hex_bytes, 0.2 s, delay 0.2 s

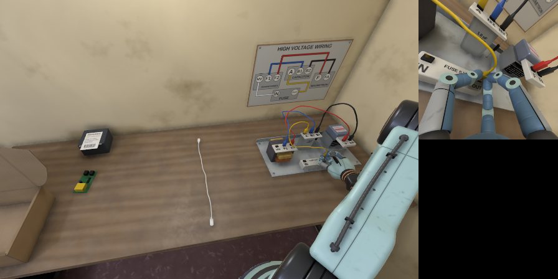R 540 680 568, 3 37 93, 99 -15 3, 4, tips 0 -19 144, 3 3 146, -5 2 147. Base. Head -33 45. Camera 742, 0 71 71, 100 0 0

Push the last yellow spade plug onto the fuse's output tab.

8458197D280482D80CA2F800800800800800800800800800800800800800800
